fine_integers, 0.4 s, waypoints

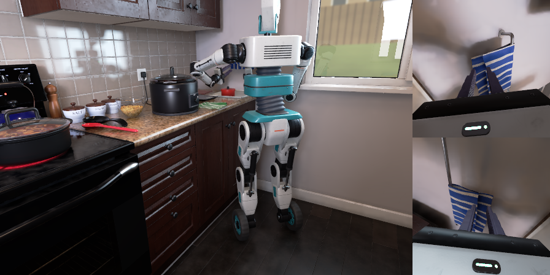R 536 -85 1112, 85 -39 35, 27 -26 -93, 32. L 664 41 1109, 49 -79 37, -26 27 93, 32. Base. Camera -1442 732 1226, 93 -21 -31, -23 -97 -3
53641,-8470,111153,-8538,11575,-18201,3167,66403,4066,110944,11821,2822,5585,3204,0,0,0

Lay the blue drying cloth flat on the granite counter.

56843,-12051,110262,-8512,11225,-18365,3167,70254,599,110624,11532,2634,5650,3204,-9,1,0
